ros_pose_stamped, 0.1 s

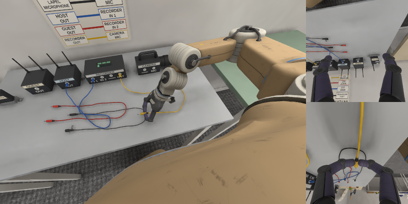R 314 -120 35, 14 44 -89, -95 30 0, 5, tips 0 -12 130, 0 10 130. L 410 421 199, 47 -17 -87, 35 94 0, 126, tips 0 75 146, 0 -74 147. Base. Head -29 57. Camera 80 -33 525, 47 -27 -84, -49 -87 0
right_pose: {position: {x: 0.3135, y: -0.1203, z: 0.0346}, orientation: {x: -0.573, y: 0.784, z: 0.143, w: 0.192}}
right_gripper: {position: 0.0051}
right_thumb: {thumb_x: 0.0000, thumb_y: -0.0120, thumb_z: 0.1297}
right_index: {index_x: 0.0000, index_y: 0.0097, index_z: 0.1303}
left_pose: {position: {x: 0.4102, y: 0.4213, z: 0.1985}, orientation: {x: 0.170, y: 0.951, z: -0.046, w: 0.254}}
left_gripper: {position: 0.1261}
left_thumb: {thumb_x: 0.0000, thumb_y: 0.0746, thumb_z: 0.1460}
left_index: {index_x: 0.0000, index_y: -0.0741, index_z: 0.1465}
base: {forward: 0.0000, left: 0.0000, turn_left: 0.000}
head: {pan: -0.514, tilt: 0.999}

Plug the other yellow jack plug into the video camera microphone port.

right_pose: {position: {x: 0.3458, y: -0.1439, z: 0.0394}, orientation: {x: -0.484, y: 0.842, z: 0.121, w: 0.206}}
right_gripper: {position: 0.0000}
right_thumb: {thumb_x: 0.0000, thumb_y: -0.0048, thumb_z: 0.1255}
right_index: {index_x: 0.0000, index_y: -0.0012, index_z: 0.1233}
left_pose: {position: {x: 0.4102, y: 0.4216, z: 0.1983}, orientation: {x: 0.170, y: 0.951, z: -0.047, w: 0.253}}
base: {forward: 0.0000, left: -0.0001, turn_left: 0.000}
